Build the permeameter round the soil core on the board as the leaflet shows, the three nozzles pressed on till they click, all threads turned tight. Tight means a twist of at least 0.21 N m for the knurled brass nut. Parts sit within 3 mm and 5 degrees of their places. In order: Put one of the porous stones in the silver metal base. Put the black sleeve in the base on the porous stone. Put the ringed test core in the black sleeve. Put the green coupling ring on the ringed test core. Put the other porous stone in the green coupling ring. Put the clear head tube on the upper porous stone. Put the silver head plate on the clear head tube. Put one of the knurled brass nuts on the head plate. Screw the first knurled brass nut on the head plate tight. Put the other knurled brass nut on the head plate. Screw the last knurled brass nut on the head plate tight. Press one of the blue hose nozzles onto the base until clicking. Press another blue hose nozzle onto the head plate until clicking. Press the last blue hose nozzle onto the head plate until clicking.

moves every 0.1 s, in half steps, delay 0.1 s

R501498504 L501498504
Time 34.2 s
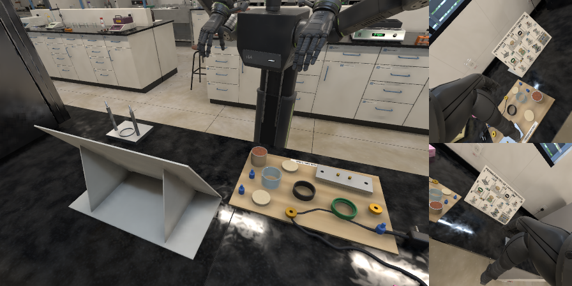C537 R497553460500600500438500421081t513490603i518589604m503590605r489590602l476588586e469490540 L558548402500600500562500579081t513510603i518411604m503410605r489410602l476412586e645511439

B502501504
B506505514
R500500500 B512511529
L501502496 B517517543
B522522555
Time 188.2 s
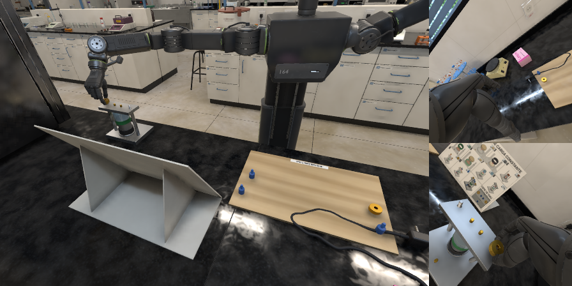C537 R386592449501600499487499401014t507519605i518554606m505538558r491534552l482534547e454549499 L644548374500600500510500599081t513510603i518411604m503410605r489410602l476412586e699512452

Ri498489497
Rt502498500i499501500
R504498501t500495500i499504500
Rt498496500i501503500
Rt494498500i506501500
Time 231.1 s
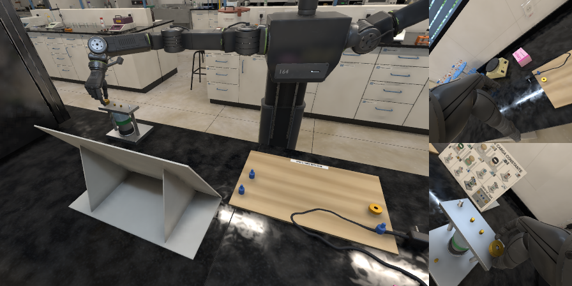C537 R386592449501600499487499401019t501517605i524558605m506538556r492534552l483533547e454549499 L644548374500600500510500599081t513510603i518411604m503410605r489410602l476412586e699512452

Rt506511500i496490498
Rt509512499i494489497r500500501
Rt509507500i495492498
Rt509506500i495493498m500500501l500500501
Ri494493498
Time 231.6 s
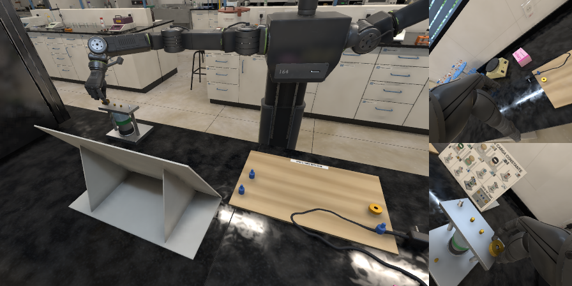C537 R386592449501600499487499401007t500524605i526551605m506538558r492534553l482533547e454549499 L644548374500600500510500599081t513510603i518411604m503410605r489410602l476412586e699512452

Rt510506499i494493497
Rt511507498i494493497
Rt512508498i494493497r500500501
Rt511509498i494492497
Rt510510498i495492497
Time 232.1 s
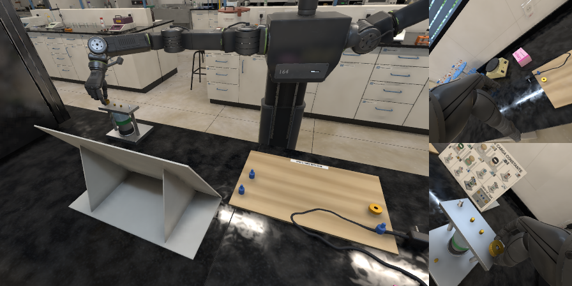C537 R386593449501600499487499401013t505520605i520554605m506538559r492534553l482533548e454549499 L644548374500600500510500599081t513510603i518411604m503410605r489410602l476412586e699512452

Rt508511498
Rt504500500i497502500
Rt502497500i498505500
Rt502496500i499505500
Rt497498500i504503500
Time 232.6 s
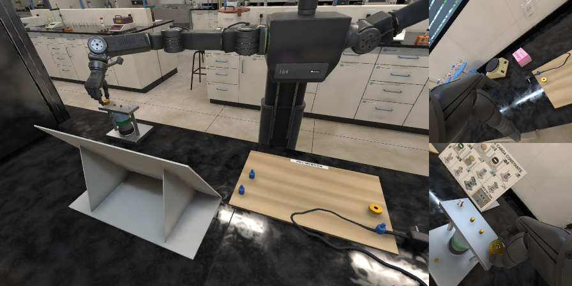C537 R386592449501600499487499401018t511517605i513557605m506538559r492534554l482533548e454549499 L644548374500600500510500599081t513510603i518411604m503410605r489410602l476412586e699512452

Rt491500500i510499500
Rt486504500i513495500
Rt488506499i512494500
Rt495508499i505493499
Rt502510500i498491499
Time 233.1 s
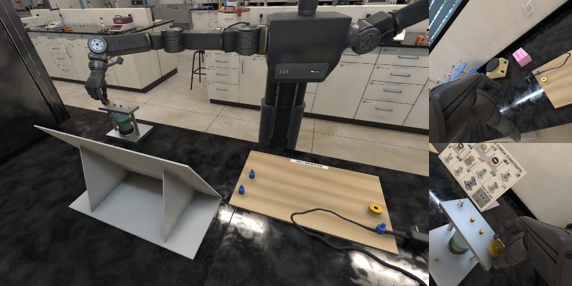C537 R386592449501600499487499401017t499517605i526556605m506538559r492534554l482533548e454549499 L644548374500600500510500599081t513510603i518411604m503410605r489410602l476412586e699512452

Rt507512500i494489498
Rt509508500i494491498
Rt509507500
Rt510506499i495493497
Ri494493497
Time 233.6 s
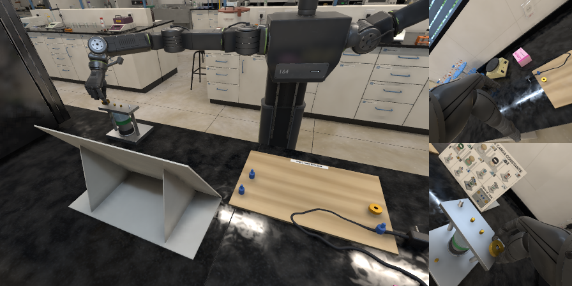C537 R386592449501600499487499401008t500524605i525551605m506538559r492534554l482533548e454549499 L644548374500600500510500599081t513510603i518411604m503410605r489410602l476412586e699512452

Rt511507499i494493497
Rt511508499i494493497
Rt511509498i494492497
Rt510510498i494492497
Rt510510497
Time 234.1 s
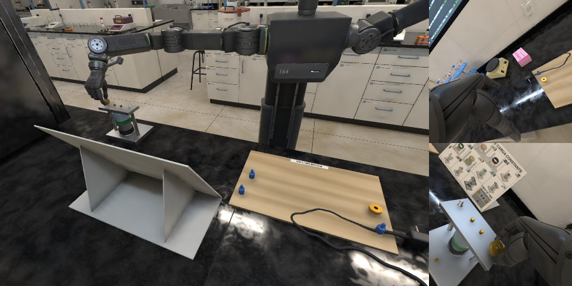C537 R386592449501600499487499401014t506520605i518555605m506538559r492534554l482533548e454549499 L644548374500600500510500599081t513510603i518411604m503410605r489410602l476412586e699512452

Rt505500500i496501500
Rt505497500i499503500
Rt504495500i499505500
Rt500497500i502504500
Rt493499500i507501500
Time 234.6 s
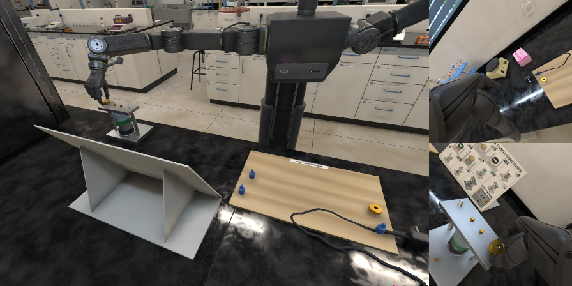C537 R386592449501600499487499401020t512516605i513558605m506538559r492534554l482533548e454549499 L644548374500600500510500599081t513510603i518411604m503410605r489410602l476412586e699512452

Rt487503500i512497500
Rt486506500i513494500
Rt492508500i508493500
Rt500510500i501492499
Rt506512500i495490498
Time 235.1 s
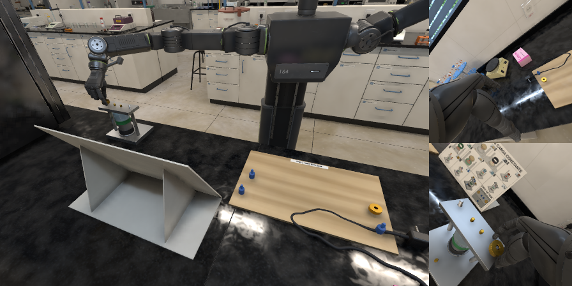C537 R386592449501600499487499401015t497519605i527555605m506538559r492534554l482533548e454549499 L644548374500600500510500599081t513510603i518411604m503410605r489410602l476412586e699512452

Rt508511499i494489497
R502498502t509507500i495492498
Rt510506500
Ri494493497
Rt511506499i494493497
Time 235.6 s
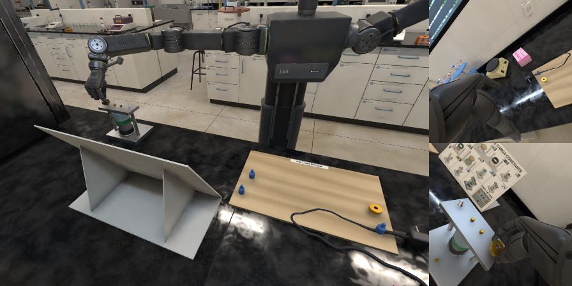C537 R386592449501600499487499401008t499524605i525551605m506538559r492534554l482533548e454549499 L644548374500600500510500599081t513510603i518411604m503410605r489410602l476412586e699512452

Rt512506499i493493497
Rt513507498i493493497
Rt513507498i494492497
Rt513508498i495492497
hold
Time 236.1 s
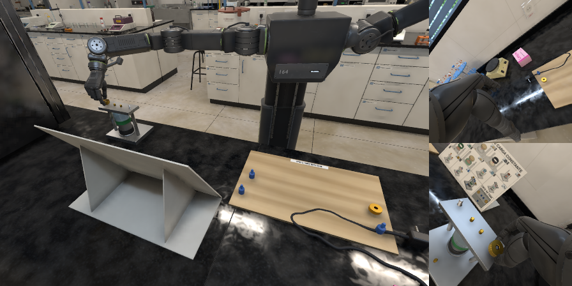C537 R385593449501600499488499401012t503522604i517554605m506538559r492534554l482533548e454549499 L643548374500600500510500599081t513510603i518411604m503410605r489410602l476412586e699512452

Rt509506499i499494498
R505496503t508499501i499501500
Rt508494501i499506500
hold
hold
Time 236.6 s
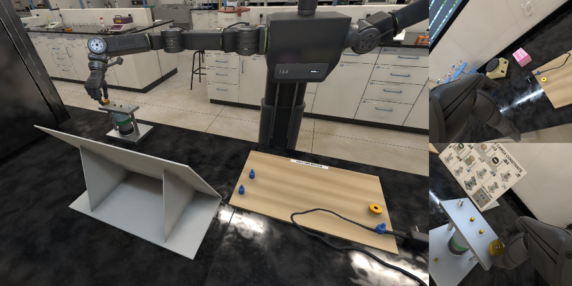C537 R386593449501600499487499401018t509517605i513557605m506538559r492534554l482533548e454549499 L644548374500600500510500599081t513510603i518411604m503410605r489410602l476412586e699512452

Rt501498500
hold
Rt500501500
Ri500501500m500499502
Ri500502501m499499504r500500502l500500501
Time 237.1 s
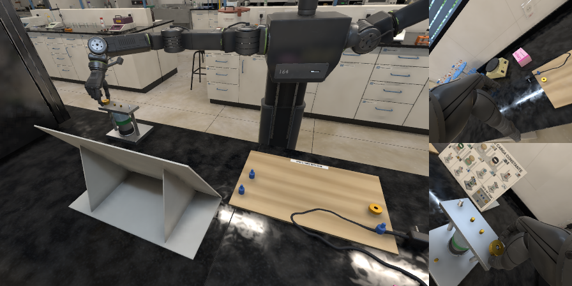C537 R386593449501600499487499401022t512515605i512561605m506538559r492534554l482533548e454549499 L644548374500600500510500599081t513510603i518411604m503410605r489410602l476412586e699512452

hold
R502498502500500502500t500497500i500504500
R504498501502500510500l500499501
R507498503502498522500e514490544
R509498503503496540500
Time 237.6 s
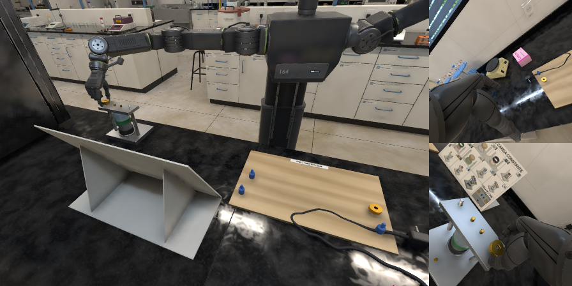C537 R386593449499600500487499401025t512513605i513565605m505537562r492534556l482533550e455549500 L644548374500600500510500599081t513510603i518411604m503410605r489410602l476412586e699512452

R513498504505496556500i500501500
R515498504506494568500
R517500503507494574500
R517500503505492576500
R516502501507492574500
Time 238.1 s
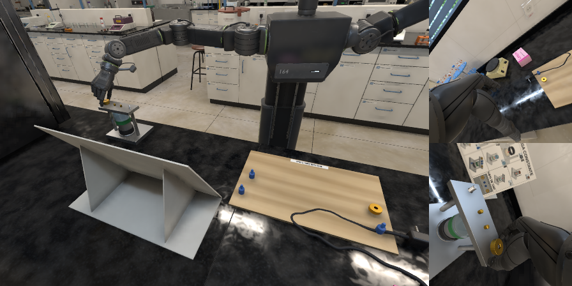C537 R386593450459591504490500400026t512513605i513566605m505537562r492534556l482532550e461546516 L644548374500600500510500599081t513510603i518411604m503410605r489410602l476412586e699512452

R514500500505492566500
R514502498503492554500
R513500496500492538500
R510500498500494526500
hold
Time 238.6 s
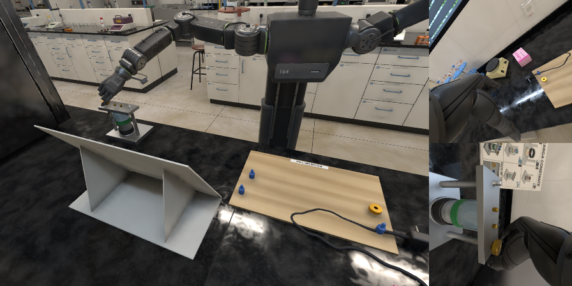C537 R387593450427568504495500400026t512513605i513566605m505537562r492534556l482532550e466540524 L644548374500600500510500599081t513510603i518411604m503410605r489410602l476412586e699512452

hold
hold
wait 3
R500500500
hold
hold
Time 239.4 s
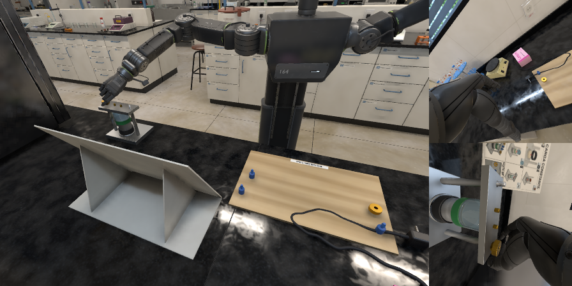C537 R387593450424565504495500400026t512513605i513566605m505537562r492534556l482532550e467542525 L644548374500600500510500599081t513510603i518411604m503410605r489410602l476412586e699512452

R500498502
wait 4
Rt500504500i500497500
Rt500506500i500495500
Ri500495500
Rt500506500i500495500
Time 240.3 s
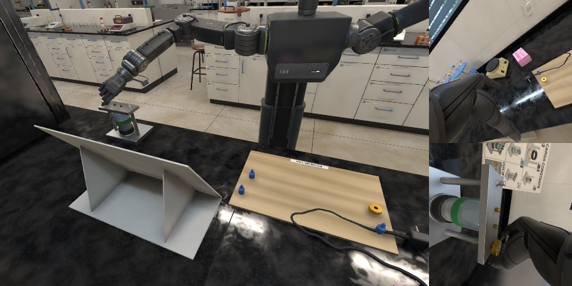C537 R387593450424565504495500400021t512516605i513563605m505537562r492534556l482532550e467542525 L644548374500600500510500599081t513510603i518411604m503410605r489410602l476412586e699512452

Rt500505500i500495500
Rt500505500i500495500
Rt501500500i500495500
Rt501510497i501492498r500500499
Rt503527490i504476491m501500498r500500498l500501498
Rt505541479i507463480m501500497r500500497l501500498
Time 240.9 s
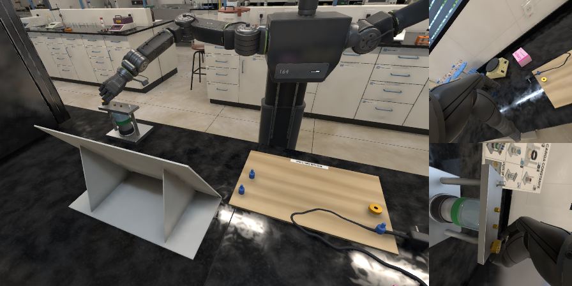C537 R387593450424565504495500400014t513521605i513558605m505537562r492534555l482532550e467542525 L644548374500600500510500599081t513510603i518411604m503410605r489410602l476412586e699512452

Rt506543475i506460476l501500498
Rm500500497r499500498l501500498
Ri507460476r499500498
Rm500500497r500500498l500500498
Rt507541476i508459475r500500498l500500498
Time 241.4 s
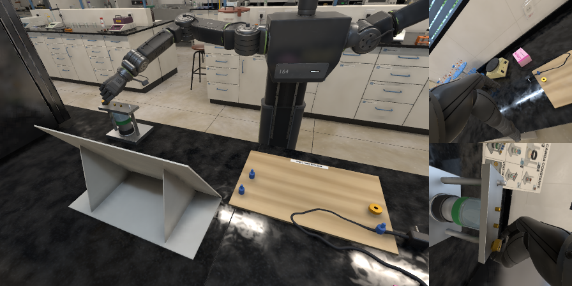C537 R387593450424565503495500400011t512524604i513558605m506537558r491534552l483533547e467542525 L644547374500600500510500599081t513510603i518411604m503410605r489410602l476412586e699512452

hold
Rm500500498r500500498l500500498
R504498497500506500500
R503498495500514500500
R503498495500522500500m500500498r500501498l500501499
R501496496500528500500
R501496494500530500500
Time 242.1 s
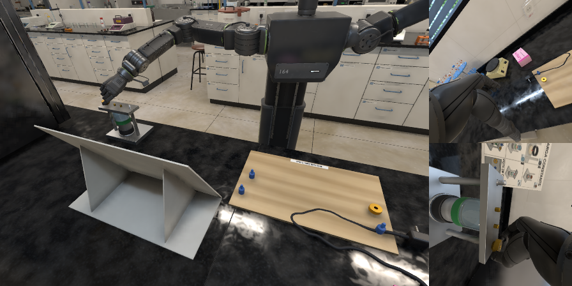C537 R387593450424565508490500400011t511523604i513558605m506537554r492534549l482533544e467545525 L644547374500600500510500599081t513510603i518411604m503410605r489410602l476412586e699512452

R501496494500532502500
R501496494500532502500
R501496496500532502500
R501496496500532502500
R501496496500532502500
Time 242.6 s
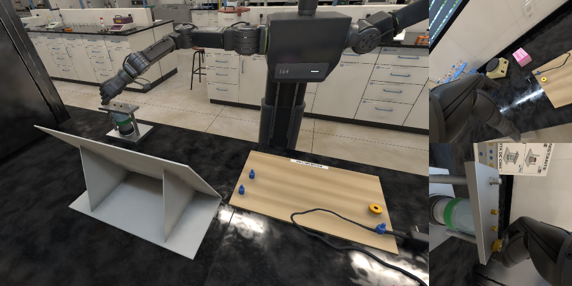C537 R387593450427565523470500405012t511523604i513558604m506537553r492535548l482534543e465551523 L644548374500600500510500599081t513510603i518411604m503410605r489410602l476412586e699512452

R501496496500528502500i508459476m500501499r500501499l500501500
hold
R502494498500510500500
hold
hold
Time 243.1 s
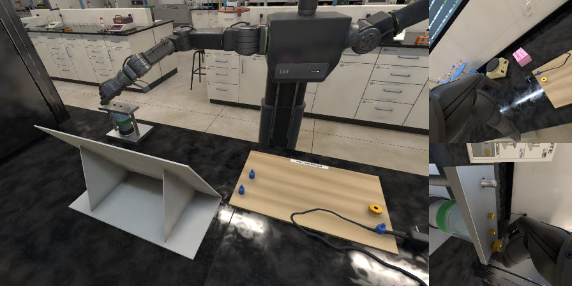C537 R387593450431564534456500410012t510523604i513558604m506538552r492536547l482535543e463553520 L644548374500600500510500599081t513510603i518411604m503410605r489410602l476412586e699512452

hold
R502496500t508534484i505468485
Rt502512497i501488497
Rt499500500i500501500
Rt500500499i500502500
Rt500500499i500503500
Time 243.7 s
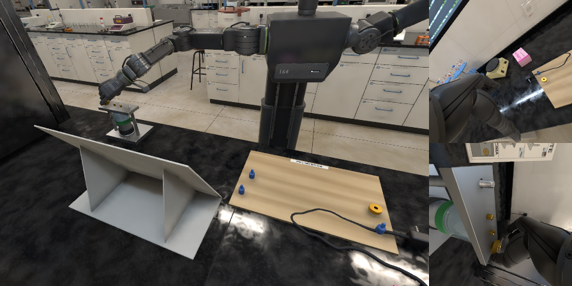C537 R387593449432565534456500410016t510520605i514558604m506538552r492536547l482535543e463553520 L644548374500600500510500599081t513510603i518411604m503410605r489410602l476412586e699512452

Rt500499499i500502500
Rt501495500i500506501m500500502r500500501l500500501
Rt502489500i499510501m500499505r500498503l500499503
Rt502492500r500499505l500499502
Ri499504500m500500505r500499503l501499504
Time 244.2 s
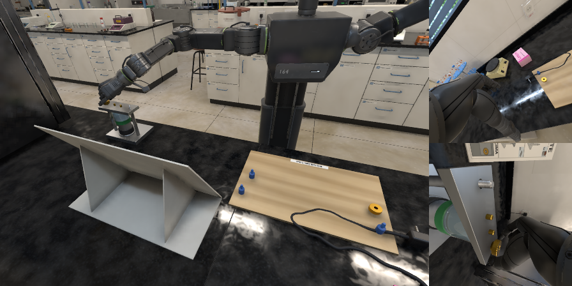C537 R387593449432565534455500411027t511513604i513568605m506537556r492534549l481534545e463553520 L644548374500600500510500599081t513510603i518411604m503410605r489410602l476412586e699512452

Rt501500500i500499500m500500505r500500502l500500503
Ri500497500r500500502
Rm500500503
Rr500500502l500500501
Rr500500503l501499502
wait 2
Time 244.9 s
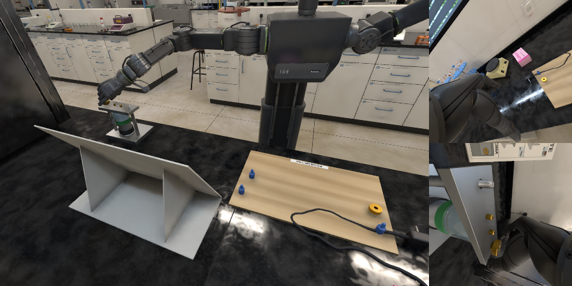C537 R387593449432565534455500411029t512511604i513567605m506537562r492534555l482533550e463553520 L644548374500600500510500599081t513510603i518411604m503410605r489410602l476412586e699512452

R502496502t500495500i500506500
R502492502t500494500
R504474501
R508450499i500502500e503498506
R520424488498498498500e503498506
R539406477495494497500
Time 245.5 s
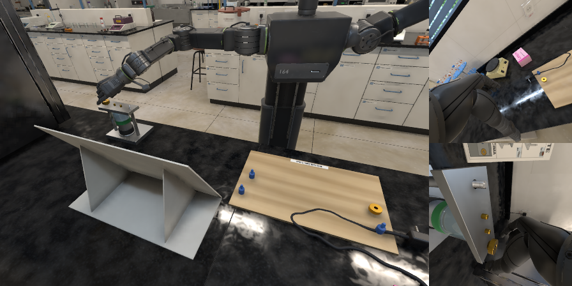C537 R387590449432565534455500411037t512506604i513573605m506537562r492534555l482533550e463552520 L644548374500600500510500599081t513510603i518411604m503410605r489410602l476412586e699512452

R568416458493490495500
R595442441493488493500
R619480425490484491500
R634510414490482491500e491508485
R641532409490480490500
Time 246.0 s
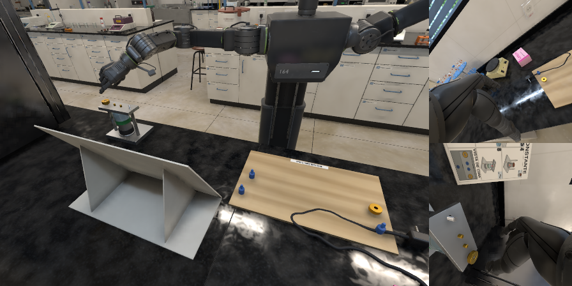C537 R401576440432568527461498408037t512505604i513573605m506537562r492534555l482533550e463551520 L644548374500600500510500599081t513510603i518411604m503410605r489410602l476412586e699512452

R642542407490480488500
R644548406489480486500
R644550406491478485500
R646550406493478483500
R645550408495476483500
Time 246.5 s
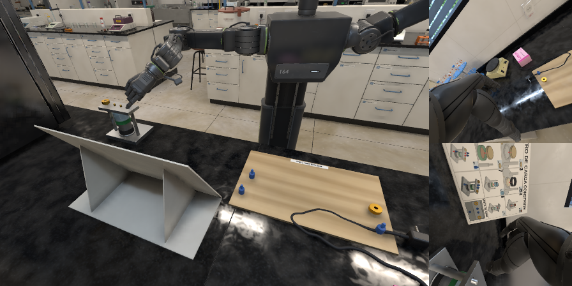C537 R428584421435575513473494404037t512505604i513573605m506537562r492534555l482533550e459551513 L644548374500600500510500599081t513510603i518411604m503410605r489410602l476412586e699512452

R645548408497476482500
R645548408497476482500
R645548408497476482500
R645544410497476482500
R648542414499474482500
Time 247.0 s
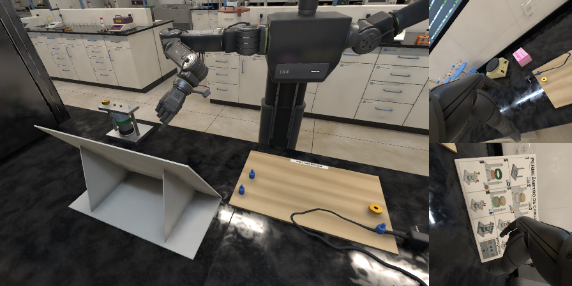C537 R457594401442582502488494401037t512505604i513573605m506537562r492534555l482533550e453550492 L644548374500600500510500599081t513510603i518411604m503410605r489410602l476412586e699512452

R650540416499474482500e504502357
R653536419501474482500e516500353
R655532421501474482500
R656528425501474480500
R658524428503474479500
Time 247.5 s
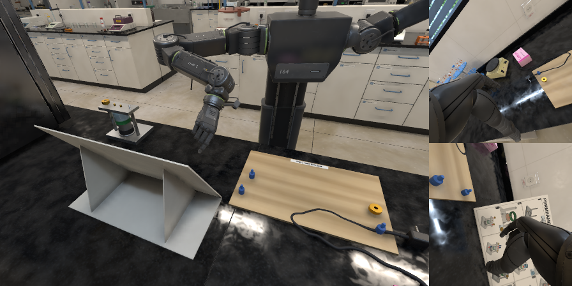C537 R487602384453588493504494400037t512505604i513573605m506537562r492534555l482533550e454551463 L644548374500600500510500599081t513510603i518411604m503410605r489410602l476412586e699512452

R661520434503474479500
R664518436505474479500e566508375
R666516439505476479500e577510379
R666514439505476479500e586510386
R666512441504476477500e594516395
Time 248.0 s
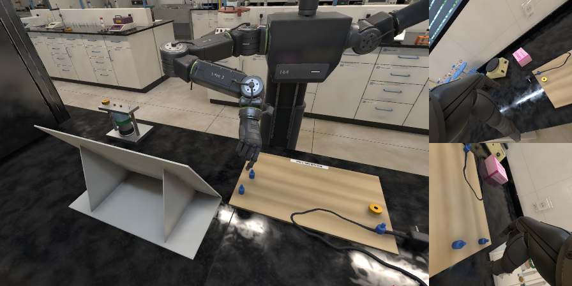C537 R520607369467594488521495402037t512505604i513573605m506537562r492534555l482533550e466553437 L644548374500600500510500599081t513510603i518411604m503410605r489410602l476412586e699512452

R666510441504476477500e597514404
R665510442506478479500
R665510442506480479500
R664510440509482480500
R664512440509484480500e633520433
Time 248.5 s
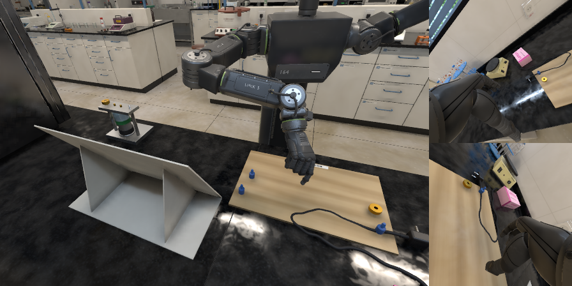C537 R553610357482598490535496406037t512505604i513573605m506537562r492534555l482533550e486556417 L644548374500600500510500599081t513510603i518411604m503410605r489410602l476412586e699512452

R664512440511486480500
R660512440509488480500
R647512445509490482500
R628510452508492485500
R596512465506494489500
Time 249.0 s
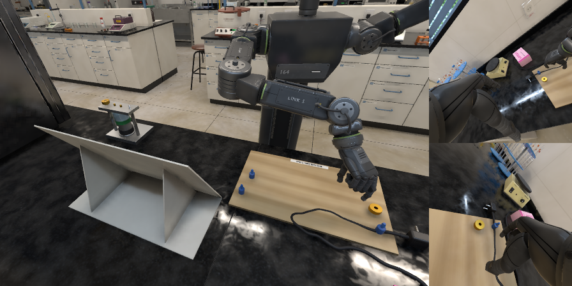C537 R586613345495600497543499410037t512505604i513573605m506537562r492534555l482533550e513560406 L644548374500600500510500599081t513510603i518411604m503410605r489410602l476412586e699512452

R567510474503496491500
R536508486
hold
hold
hold
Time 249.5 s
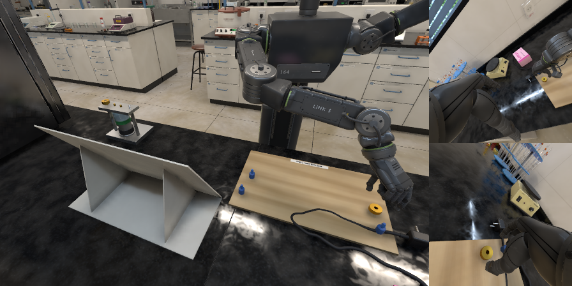C537 R601615340500600500546500411037t512505604i513573605m506537562r492534555l482533550e528563405 L644548374500600500510500599081t513510603i518411604m503410605r489410602l476412586e699512452

hold
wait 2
R496498503
R492498503
hold
hold
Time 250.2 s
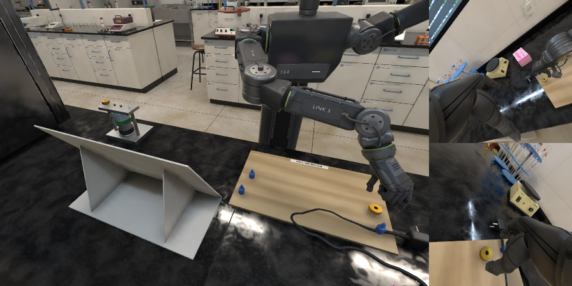C537 R600615340500600500546500411037t512505604i513573605m506537562r492534555l482533550e528563405 L644548374500600500510500599081t513510603i518411604m503410605r489410602l476412586e699512452

hold
hold
R496510503t500506500i500497500
R494524503t500507500i500496500
R494544503i500495500e509518503
R496556503t500505500i500495500
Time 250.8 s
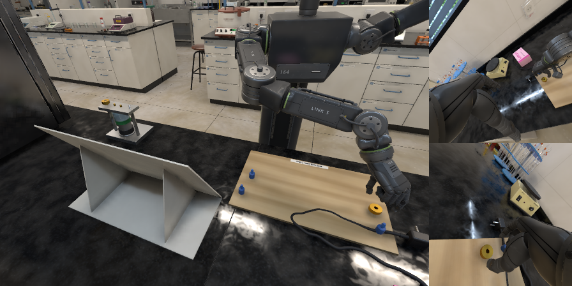C537 R600618340500600500546500411031t512510604i513570605m506537562r492534555l482533550e528564405 L644548374500600500510500599081t513510603i518411604m503410605r489410602l476412586e699512452

R498552502i500495500
R499540504500500500500t500503500i500495500
Rt500503500i500495500
Rt500504500i500495500
R498502502i500495500
